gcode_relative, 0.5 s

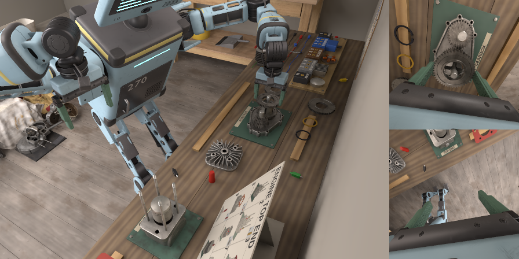R 319 -343 345, 0 0 -100, 0 -100 0, 110. L 498 294 115, -1 1 -100, -98 -22 1, 91. Base. Camera 943 -574 800, -53 52 -67, 73 68 -5

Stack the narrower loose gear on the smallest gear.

T2 G91 G1 X0.0 Y-0.4 Z-31.7 A0.0 B0.0 C0.0 S81.2
